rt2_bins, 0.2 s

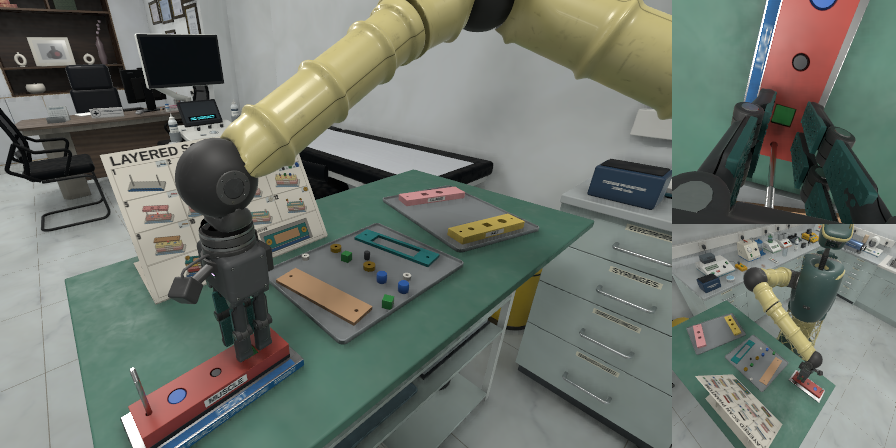R 713 144 77, 1 0 -100, 97 -25 1, 26. Camera 404 385 431, 48 -75 -44, -85 -53 -2

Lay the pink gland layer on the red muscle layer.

0 128 124 163 128 128 127 195
